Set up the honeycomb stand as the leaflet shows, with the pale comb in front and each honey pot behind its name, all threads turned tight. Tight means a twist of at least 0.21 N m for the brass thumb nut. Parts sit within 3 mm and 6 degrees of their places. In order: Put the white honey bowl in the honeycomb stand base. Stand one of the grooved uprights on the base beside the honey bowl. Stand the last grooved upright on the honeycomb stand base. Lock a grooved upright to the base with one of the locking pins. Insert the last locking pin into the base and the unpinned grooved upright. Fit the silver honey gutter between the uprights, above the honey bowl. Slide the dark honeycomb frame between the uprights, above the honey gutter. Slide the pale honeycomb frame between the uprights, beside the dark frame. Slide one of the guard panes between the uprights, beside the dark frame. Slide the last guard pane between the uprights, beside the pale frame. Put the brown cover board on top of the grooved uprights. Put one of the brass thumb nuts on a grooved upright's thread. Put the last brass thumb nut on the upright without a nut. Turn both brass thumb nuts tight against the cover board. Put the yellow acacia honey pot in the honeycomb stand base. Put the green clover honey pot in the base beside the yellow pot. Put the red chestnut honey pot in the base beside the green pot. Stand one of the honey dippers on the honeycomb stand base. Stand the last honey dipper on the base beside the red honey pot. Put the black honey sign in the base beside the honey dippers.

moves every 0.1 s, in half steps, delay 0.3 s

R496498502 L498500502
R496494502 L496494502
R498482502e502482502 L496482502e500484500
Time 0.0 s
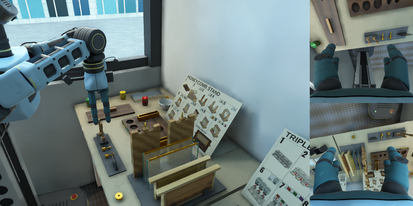C529 R455589401500600500469500595112t519434631i519566631m481566631r481434631e407557346 L433608494500600500531500405112t519566631i519434631m481434631r481566631e390565556

R498464500e502464502 L496464500e500466500
R498448500e502448502 L498448500e500450498
R496438500e502442502 L498438500e502446498
R496434502e502440504 L498436502e500444498
R496442502e502444502 L498444502e500448500
R496444502e502444502 L496446502e500448500
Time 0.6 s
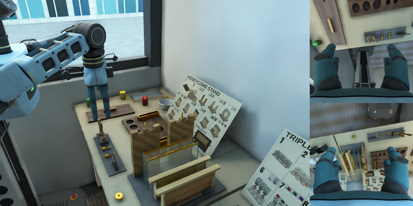C529 R455583401500600500469499595112t519434631i519566631m481566631r481434631e407550346 L433602494500600500531500405112t519566631i519434631m481434631r481566631e390557556

R496448502e502446502 L496448502e500448500
R498446502e502446502 L496446502e500448500
R498448502e502448502 L498448500e500450500
R496456500e500450500 L498456500e502454500
R496470500e500462498 L498472500e502464500
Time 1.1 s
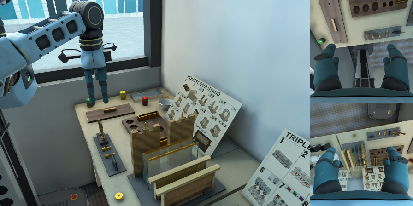C529 R455572402500600500469499595112t519434631i519566631m481566631r481434631e408540346 L433591494500600500531500405112t519566631i519434631m481434631r481566631e390548556

hold
L496496502
hold
hold
hold
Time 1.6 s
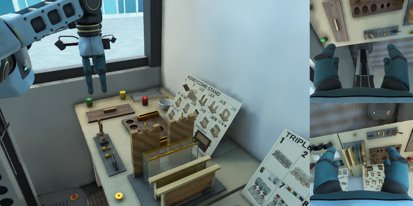C529 R455564401500600500469500595112t519434631i519566631m481566631r481434631e407531346 L433583494500600500531500405112t519566631i519434631m481434631r481566631e390539556

R496498502
B506497498
B515491494
B525485490
B533480487
B541475484
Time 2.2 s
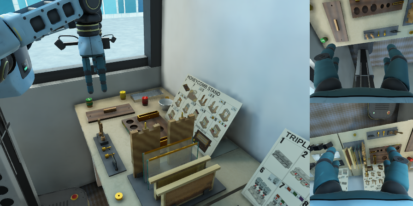C529 R456563401500600500470500595112t519434631i519566631m481566631r481434631e410531345 L435582493500600500531500405112t519566631i519434631m481434631r481566631e394539555

B547471482
B551469480
B554468479
B554467479
B553468480
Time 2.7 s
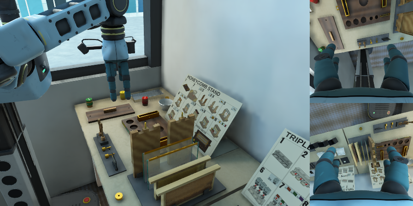C529 R479564387499600500475500597112t519434631i519566631m481566631r481434631e428531335 L463583481500600500525500403112t519566631i519434631m481434631r481566631e424539545

B549470481
B544474483
B536478486
B528483489
B519488492
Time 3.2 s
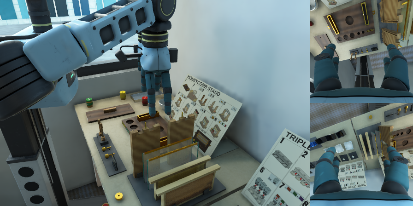C529 R502564371499600501482499598112t519434631i519566631m481566631r481434631e445531324 L493583465499600500519500402112t519566631i519434631m481434631r481566631e454539534

B510495496
hold
hold
hold
hold
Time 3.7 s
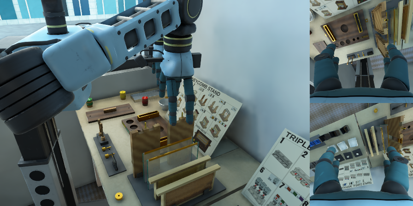C529 R512564364500600501485499599112t519434631i519566631m481566631r481434631e456531316 L505583458500600500516500401112t519566631i519434631m481434631r481566631e472539527

hold
L506514516t500495500i500505500m500505500r500495500
L508528540500502500500
L510548572t500495500i500505500m500505500r500495500
L513566596500504500500t500495501i500509502m500509502r500491502
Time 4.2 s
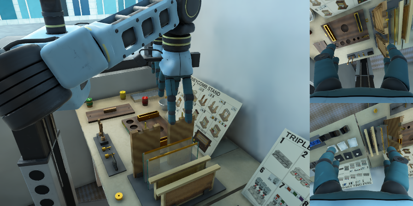C529 R512564364499600501485499599112t519434631i519566631m481566631r481434631e456531317 L505583459500600500516500401112t519565631i519435631m481435631r481565631e472539527

L511580614500506500500t500499500i500501500m500501500r500499500
L509586624500506500500
L507588628500508498500
L503588630500508498500
L501586632502508498500
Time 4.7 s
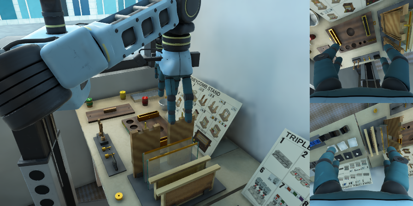C529 R511564364500600501484499599112t519434631i519566631m481566631r481434631e456531316 L508597478499600500513500401102t519559631i519441632m481441632r481559632e463547540

L499586632502508500500
L501584632502508500500
L501586632502510500500e446520530
L501586632502510498500e452518524
L501590630502510498500e460518518
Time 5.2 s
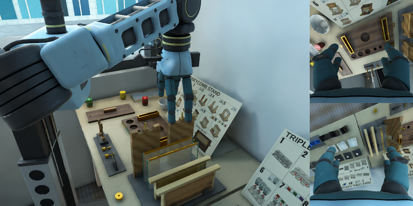C529 R511564364500600501485499599112t519434631i519566631m481566631r481434631e456531316 L509615504500600499507500400103t519560631i519440631m481440631r481560631e451554551

L505590628500508498500e470522512
L509592626500508498500e486522504
L513596622500506498500
L519598618502506498500
L525598604502506498500
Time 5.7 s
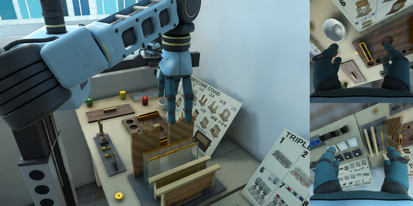C529 R511564364500600500485499599112t519434631i519566631m481566631r481434631e456531316 L510634532499600499500499400103t519560631i519440631m481440631r481560631e441558557

L531592588502506498500
L530576562
L526558538
L516532516
L508514504
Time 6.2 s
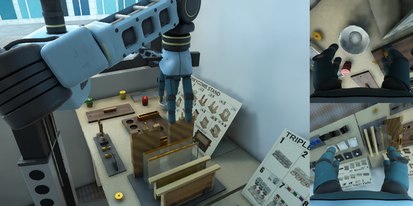C529 R511564364500600500485500599112t519434631i519566631m481566631r481434631e456531316 L515655555498600499495499400103t519560631i519440631m481440631r481560631e445566553

hold
L500498498502500498500
hold
hold
L498520498
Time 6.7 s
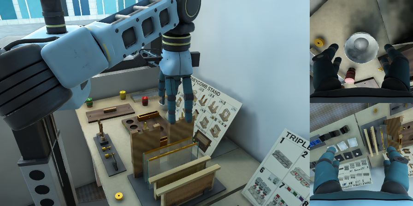C529 R511564364500600500484500599112t519434631i519566631m481566631r481434631e456531316 L517661559499600500495500400103t519560631i519440631m481440631r481560631e450571549

L498542498
L496558498
L498556500t500494500i500505500m500505500r500495500
L498540500t500488500i500511500m500511500r500489500
L498522498t500489500i500511500m500511500r500489500
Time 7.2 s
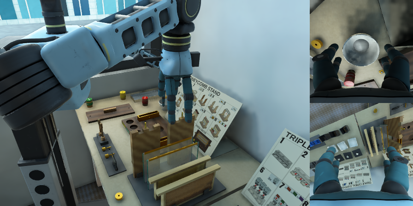C529 R511564364500600500485500599112t519434631i519566631m481566631r481434631e456531316 L517665559500600500495500400103t519560631i519440631m481440631r481560631e451572548

Lt500489500i500511500m500511500r500489500
Lt500496500i500504500m500504500r500496500
Lt500501500i500500499m500501500r500500499
L498498500t500494500i500510500m500510500r500490500
Lt500487500i500521500m500521500r500479500
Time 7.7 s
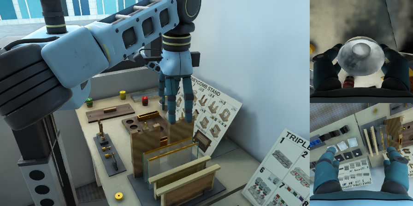C529 R511564364500600500485500599112t519434631i519566631m481566631r481434631e456531316 L517672559500600500495500400080t519547631i519451631m481451631r481549631e453577544

Lt500482499i500527499m500528499r500473499
hold
Lm500526498r500474498
hold
Li500524498m500525498
Lr500475499
hold
Lt500485500i500523499m500524499r500476499
hold
L496496498
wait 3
L494474500
L490452498
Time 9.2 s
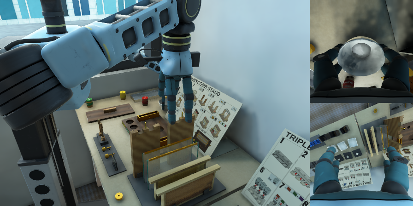C529 R511564364500600500485500599112t519434631i519566631m481566631r481434631e456531316 L517672559500600500495500400074t519545631i519454631m481453631r481547631e453577544

L478430486
L462424470500502500500
L448428440500510500500
L441438410498524502500
L445450378498548502500
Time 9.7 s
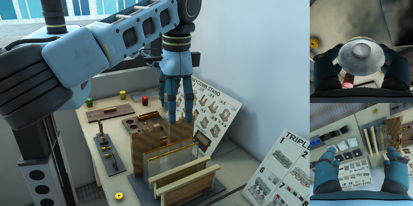C529 R511564364500600500485500599112t519434631i519566631m481566631r481434631e456531316 L515664558500600500495501400074t519545631i519454631m481453631r481547631e450573549

L453460358498570502500
L463470346498588502500e510488498
L473476340498598502500
L483482338498598502500
L489488342500592502500
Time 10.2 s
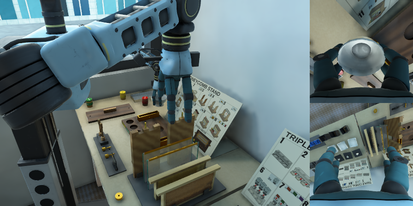C529 R511564364500600500485500599112t519434631i519566631m481566631r481434631e456531317 L505653536501600501465501406074t519545631i519454631m481453631r481547631e439565557

L497504358500574502500
L501522382498552502500
L503546416498530500500
L504564446
L502568472
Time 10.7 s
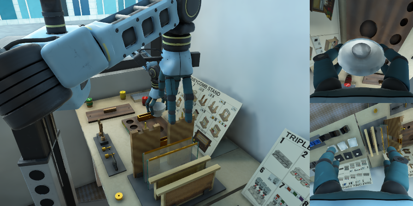C529 R511564364500600500485500599112t519434631i519566631m481566631r481434631e456531317 L503651501500600501414500450074t519545631i519454631m481453631r481547631e452567549

L500560488
L498538498
hold
hold
hold
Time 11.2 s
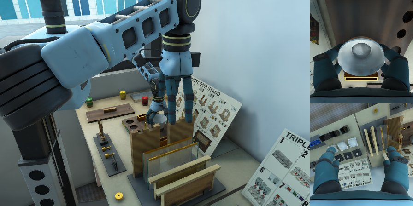C529 R511564364500600500485500599112t519434631i519566631m481566631r481434631e456531316 L504664493500600500411500455074t519545631i519454631m481453631r481547631e457573542

hold
hold
L498500502
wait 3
L498502500
L498508500
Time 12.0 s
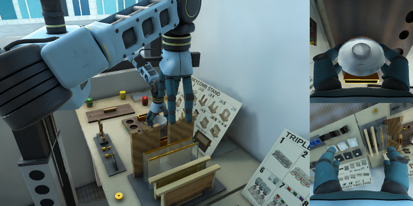C529 R511564364500600500485500599112t519434631i519566631m481566631r481434631e456531316 L504665493500600500411500455074t519545631i519454631m481453631r481547631e457574542

L498510500
L498512500
L498512500
L498512500t499485499i501524498m501524498r501475498
L498512500
L498512500
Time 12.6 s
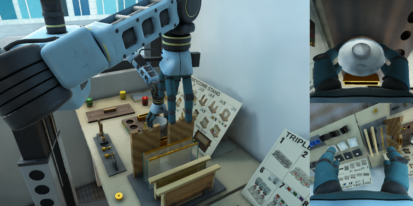C529 R511564364500600500485500599112t519434631i519566631m481566631r481434631e456531316 L504667493500600500411500455074t519545631i519454631m481453631r481547631e458575542

L498512500i501523499m501524499r501476499
L498510502t500486500i501522499m501523499r501477499
L498506502i501521499m501522499r501478499
Li501521499m501521499r501478499
Li501521499m501521499r501478499
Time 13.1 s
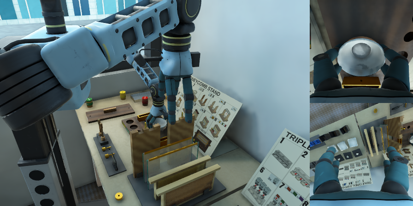C529 R511564364500600500485500599112t519434631i519566631m481566631r481434631e456531316 L504670493500600500411500455074t518545631i519454631m481453631r481546631e458576541

Li501521499m501522499r501478499
hold
Lt500490500i501516500m501516500r501483500
Lt500497500i500505500m500505500r500494500
L498502500t500501500i500499500m500499500r500501500
Lt500503500i500497500m500497500r500503500
Lt500505500i500496500m500496500r500505500
Lt500513500i500489500m500489500r500511500
Lt500510500r500509500
Lt500505500i500494500m500495500r500505500
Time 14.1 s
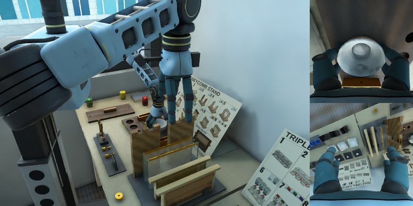C529 R511564364500600500485500599112t519434631i519566631m481566631r481434631e456531316 L504671493500600500411500455082t519548631i519451631m481450631r481550631e458577540

hold
L498498502m500501500
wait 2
L498496500
L498476500e504484504
L498452500
L496428494500506500500
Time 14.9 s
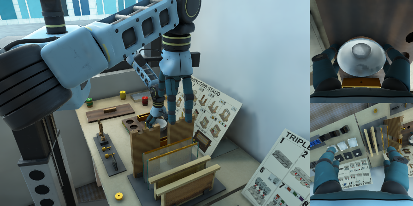C529 R511564364500600500485500599112t519434631i519566631m481566631r481434631e456531316 L504671493500600500411500455099t519558631i519442631m481442631r481558631e458577541

L496412484500512500500
L492398460500528502500
L488390432500544502500
L483386406500562502500
L481386390500574502500t500494500i500506500m500506500r500494500
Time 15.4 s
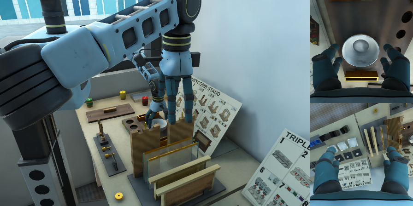C529 R511564364500600500485500599112t519434631i519566631m481566631r481434631e456531316 L504660492501600500410501457099t519558631i519442631m481442631r481558631e457571543

L479386382500584502500t500488500i500512500m500512500r500488500
L479386380500592502500t500488500i500512500m500512500r500488500
L477388378500596502500t500488500i500511500m500512500r500488500
L475390378500596502500t500488500i500512500m500512500r500488500
L475392374500592500500t500488500i500512500m500512500r500488500
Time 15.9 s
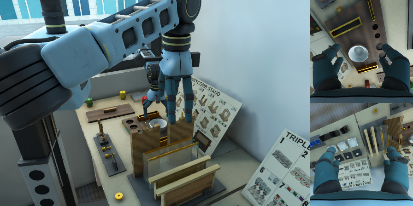C529 R511564364500600500485500599112t519434631i519566631m481566631r481434631e456531317 L500634471500600500400500507083t519549631i519450631m481450631r481550631e467561536

L473398372498588500500t500488500i500512500m500512500r500488500
L473408372498580500500t500493500i500512500m500512500r500488500
L471426374500570502500t500495500i500505500m500505500r500495500
L473458384500552500500t500496500i500505500m500505500r500495500
L477492400498536500500t500496499i500505499m500505499r500496499
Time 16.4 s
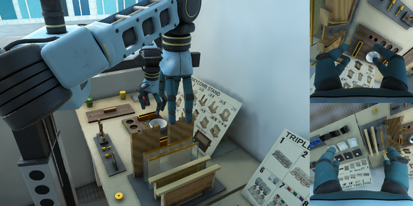C529 R511564364500600500485500599112t519434631i519566631m481566631r481434631e456531317 L496611444500600500427500569048t519531631i519466631m481467631r481533631e479551516

L482534424498522500500t500492498i500513497m500513497r500488497
L486564446t500497499i500504499m500504499r500496499
L492574470t500502501i500498501m500498501r500501501
L494568486
L496544496498500498500i500497501m500496501
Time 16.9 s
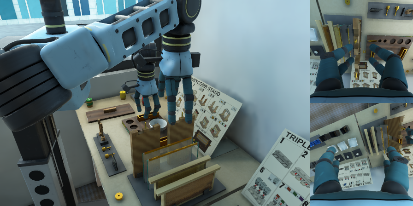C529 R511564364500600500485500599112t519434631i519566631m481566631r481434631e456531317 L491607421499600501454499589029t519523630i519478630m481479630r481523630e482551496

hold
L498506502
hold
hold
hold
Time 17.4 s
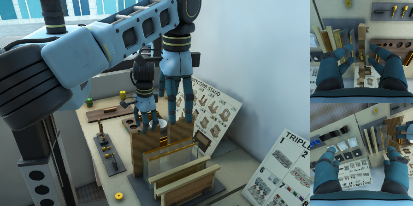C529 R511564364500600500485500599112t519434631i519566631m481566631r481434631e456531317 L491617418500600501455499589035t519526631i519474631m481474631r481525631e482555493

hold
L496512502
L496528504
L496544504
L498550502
L498548502
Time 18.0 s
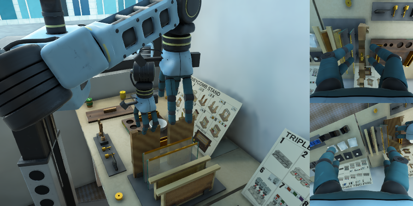C529 R511564364500600500485499599112t519434631i519566631m481566631r481434631e456531317 L491619418500600500455500589035t519526631i519474631m481474631r481525631e482556494

L498540502t500494500i500506500m500506500r500494500
L496526502t500488500i500512500m500512500r500488500
L496514502t500488500i500512500m500512500r500488500
L498506502t500497499i500504499m500504499r500496499
Lt500490496i500516494m500515494r500484494
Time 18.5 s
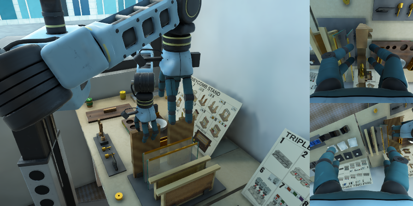C529 R511564364500600500485500599112t519434631i519566631m481566631r481434631e456531317 L491629418500600500455499589025t519520631i519479631m481479631r481521631e482561493

Lt500483492i500526487m500525487r500474487
Lt500477489i500533480m500533481r500467480
Lt500478489i500533480m500532481
Lr500468480
hold
Lt500479489
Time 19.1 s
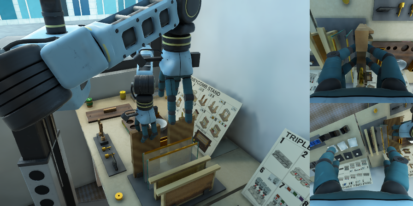C529 R511564364500600500485499599112t519434631i519566631m481566631r481434631e456531317 L491630418500600500455500589010t519513630i519487630m481487630r481513630e482561493

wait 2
L498478502
L498456504500496500500
L498438518498488500500
L496432538498474498500
L498440572498448498500
L501450602500426498500
L501464620500408498500
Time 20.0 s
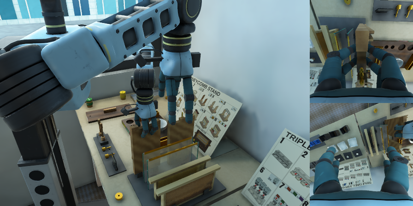C529 R511564364500600501485499599112t519434631i519566631m481566631r481434631e456531317 L491622421500600499449501586009t519513630i519487630m481487630r481513630e482557497

L501472622500398496500e471476608
L499478618500394496500e465478600
L499480610502392496500
L501482606502392496500
L501486602504392496500
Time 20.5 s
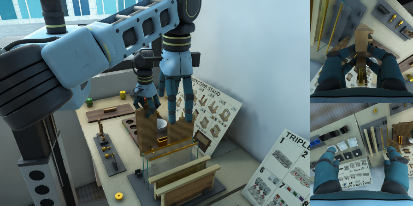C529 R511564364500600501484499599112t519434631i519566631m481566631r481434631e456531317 L492614441503600499411503545009t519513630i519487630m481487630r481513630e479553515

L501486600504392496500
L501486600504392498500
L501486600504390498500
L501488598506390498500
L501488600506392498500
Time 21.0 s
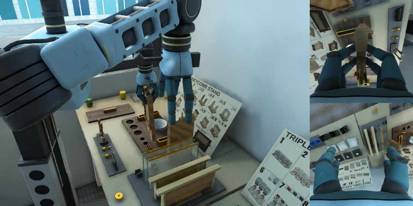C529 R511564364500600501485499599112t519434631i519566631m481566631r481434631e456531316 L492611463506600504406506468009t519513630i519487630m481487630r481513630e470550533

L501490602508392500500e448492546
L501490608506392500500e442490544
L503490612506392502500
L503490620506392502500
L503494626506396504500
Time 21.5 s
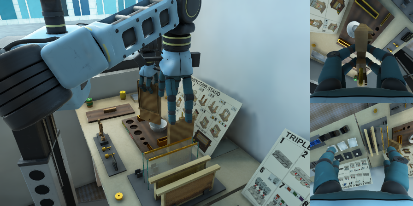C529 R511564364500600501485499599112t519434631i519566631m481566631r481434631e456531316 L493609487500599510465510407009t519512630i519487630m481487630r481513630e455549548

L501506620506408502500
L501520606506426502500
L498532572504452502500
L498536538504474502500
L498528514
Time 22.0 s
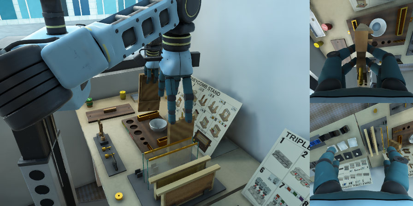C529 R511564364500600500484499599112t519434631i519566631m481566631r481434631e456531317 L494609510491599510530512405009t519512630i519487630m481487630r481513630e443550556

hold
hold
hold
hold
hold
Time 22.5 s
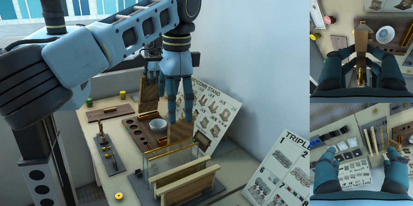C529 R511564364500600500485500599112t519434631i519566631m481566631r481434631e456531317 L494615517489599510545514412009t519512630i519487630m481487630r481513630e439552557

L498500498502500502500
L498508498
L498514498
L498518500
L498516500
L498512500
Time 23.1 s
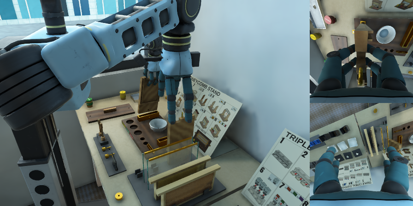C529 R511564364500600500485500599112t519434631i519566631m481566631r481434631e456531317 L494616517488599511545515412009t519512630i519487630m481487630r481513630e440552557

L498506500
hold
L500500498
L502498498
L504498496
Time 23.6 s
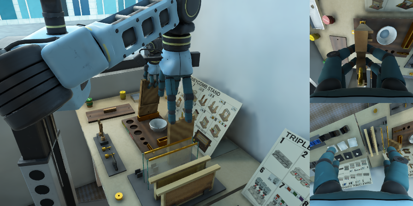C529 R511564364500600500485500599112t519434631i519566631m481566631r481434631e456531317 L494619517488599511545515412009t519512630i519487630m481487630r481513630e440553557

L506498496
L506498496
L500500502496500498500
L494500512494500494500
L488502516492500492500
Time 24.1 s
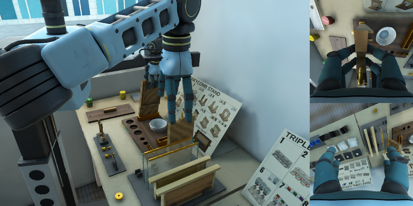C529 R511564364500600500485500599112t519434631i519566631m481566631r481434631e456531317 L495619516488599511545515412009t519512630i519487630m481487630r481513630e441553557

L484502518492500492500
L480504516492500490500
L480506516492500490500
L478510514492500490500
L476514512494500490500
